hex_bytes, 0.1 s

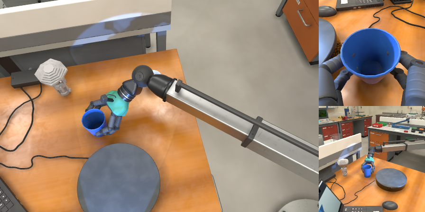R -229 895 341, -69 55 -47, -57 -1 82, 60, tips 19 -39 146, 18 37 147, -18 37 146, -18 -38 146. Camera 946, -1 91 42, 100 1 0

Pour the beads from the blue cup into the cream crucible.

8008008008008008007B38007EB8018008168038008168028007EC801
